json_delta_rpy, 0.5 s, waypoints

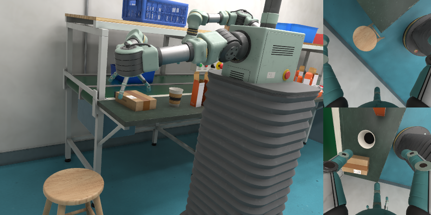R 508 -4 1078, 9 1 -100, -96 27 -9, 122, tips 0 -69 147, 60 34 147, -60 34 147. L 384 431 951, 17 3 -98, -17 -98 -6, 142, tips 0 109 127, 92 -53 131, -92 -53 131. Camera -662 987 1256, 77 -57 -29, -56 -82 12

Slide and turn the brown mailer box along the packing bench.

{"right": {"position": {"x": 28.0, "y": -9.2, "z": -43.8}, "rotation": {"roll": -3.9, "pitch": -1.8, "yaw": 35.7}, "thumb": {"thumb_x": 0.0, "thumb_y": -0.1, "thumb_z": 0.0}, "index": {"index_x": 0.3, "index_y": 0.1, "index_z": -0.5}, "middle": {"middle_x": -0.3, "middle_y": 0.1, "middle_z": -0.5}}, "left": {"position": {"x": 115.9, "y": -86.6, "z": -22.2}, "rotation": {"roll": 2.1, "pitch": -4.8, "yaw": -5.4}, "thumb": {"thumb_x": 0.0, "thumb_y": 0.3, "thumb_z": -0.7}, "index": {"index_x": 2.7, "index_y": -1.5, "index_z": -2.8}, "middle": {"middle_x": -2.7, "middle_y": -1.5, "middle_z": -2.8}}}
